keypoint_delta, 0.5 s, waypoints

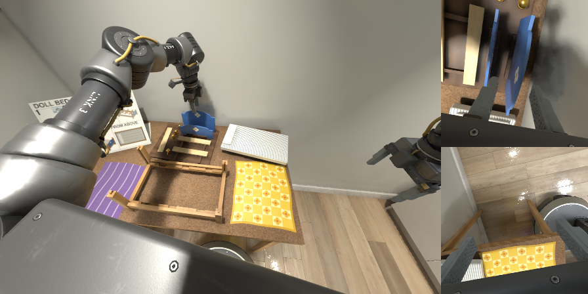R 486 395 206, 0 100 0, -8 0 -100, 110. L -129 451 640, 2 100 10, 20 -10 98, 44. Base. Camera 638, 0 77 64, 100 0 0

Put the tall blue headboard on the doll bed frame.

R500500500 L503538508499499502500500502 B500500500
